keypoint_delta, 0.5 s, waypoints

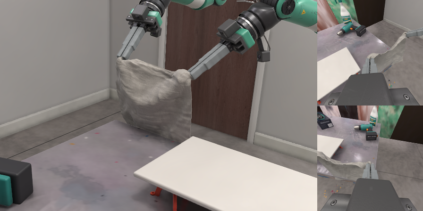R -74 253 983, -39 62 -68, -87 0 50, 2. L 90 254 861, -74 61 -28, -36 0 93, 2. Base. Camera 1339, 2 36 93, 100 -4 0

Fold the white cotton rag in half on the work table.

R434529416509511508516511502 L440534419502500494499500503 B500500500
